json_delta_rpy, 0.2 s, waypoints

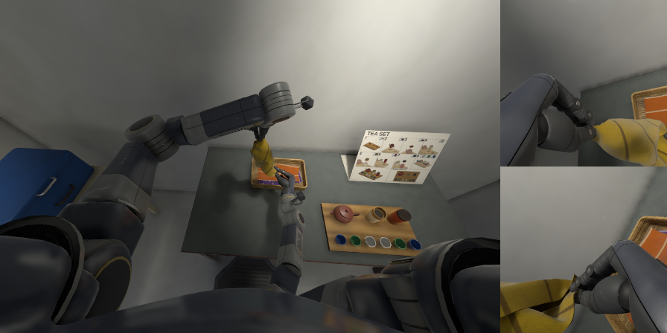R 519 -90 235, 73 68 3, 67 -70 -23, 0, tips 14 40 126, 24 48 125, 5 50 127, -10 43 56, -22 42 51. L 521 -9 445, -1 0 -100, -93 -37 0, 0, tips 16 -38 125, 23 -48 125, 6 -47 126, -10 -43 56, -22 -41 51. Base. Head 3 56. Camera 103 4 870, 56 3 -83, 5 -100 0

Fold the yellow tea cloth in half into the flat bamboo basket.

{"right": {"position": {"x": 0.5, "y": -5.1, "z": 8.1}, "rotation": {"roll": -3.5, "pitch": -1.5, "yaw": 4.5}, "thumb": {"thumb_x": 4.0, "thumb_y": 26.3, "thumb_z": -10.5}, "index": {"index_x": -2.8, "index_y": -8.1, "index_z": -3.9}, "middle": {"middle_x": -0.1, "middle_y": -12.7, "middle_z": -7.3}, "ring": {"ring_x": -0.5, "ring_y": -0.4, "ring_z": -0.5}, "little": {"little_x": 0.7, "little_y": -0.8, "little_z": 0.6}}, "left": {"position": {"x": 0.0, "y": 7.0, "z": -2.5}, "rotation": {"roll": 0.0, "pitch": 0.1, "yaw": -2.5}, "thumb": {"thumb_x": 1.8, "thumb_y": -25.2, "thumb_z": -10.4}, "index": {"index_x": -3.7, "index_y": 10.9, "index_z": -4.6}, "middle": {"middle_x": -1.6, "middle_y": 10.9, "middle_z": -6.6}, "ring": {"ring_x": -0.1, "ring_y": -0.3, "ring_z": -0.2}, "little": {"little_x": 0.4, "little_y": 0.2, "little_z": 0.2}}}
